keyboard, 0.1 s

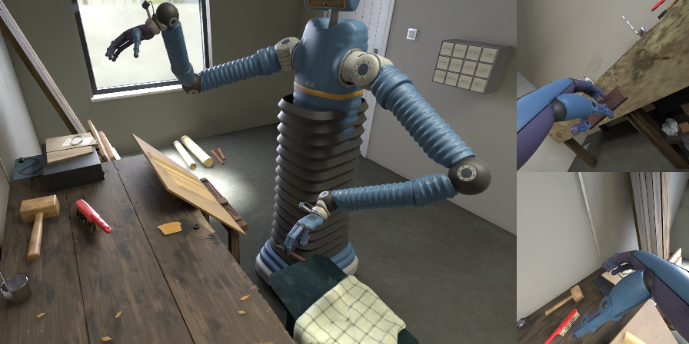R -506 227 1311, -30 64 -71, -89 8 44, 116, tips 15 -27 139, 23 111 142, 6 111 142, -11 112 137. L 140 846 942, -38 81 -45, 49 59 65, 36, tips 18 -50 143, 24 -101 143, 7 -101 144, -9 -24 72. Camera 1569, 0 48 88, 100 -1 0

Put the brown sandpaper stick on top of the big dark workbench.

L> a13 r16 s10 k1 e2 j1 x15
